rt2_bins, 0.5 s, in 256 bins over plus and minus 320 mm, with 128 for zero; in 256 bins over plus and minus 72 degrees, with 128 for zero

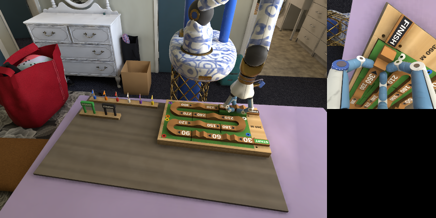R 361 159 52, -2 -4 -100, 100 -8 -2, 23, tips 0 -26 133, 12 12 130, -11 11 131. Base. Camera 1018 -97 594, -76 -5 -65, -7 100 0

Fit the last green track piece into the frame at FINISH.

0 128 128 123 128 128 128 240 128 128 128 128 128 128 128 128 128 128 128 128
